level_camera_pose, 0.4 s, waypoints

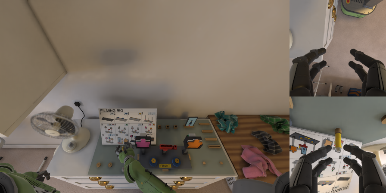R -150 796 305, -39 61 69, -87 0 -49, 28, tips 18 -22 147, 18 22 146, -18 22 146, -18 -22 147. L -548 749 82, 0 100 0, 16 0 -99, 59, tips 18 38 146, 18 -37 147, -18 -37 147, -18 37 147. Base. Camera 888, 0 70 72, 100 0 0
R462699326461561569413500451028t500500500i500500500m500500500r500500500 L363687270500600500516500401059t500500500i500500500m500500500r500500500 B500500500

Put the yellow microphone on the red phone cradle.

R459703331461562568413499451022t500504500i500496500m500497500r500504500 L363687271500600500516500401058
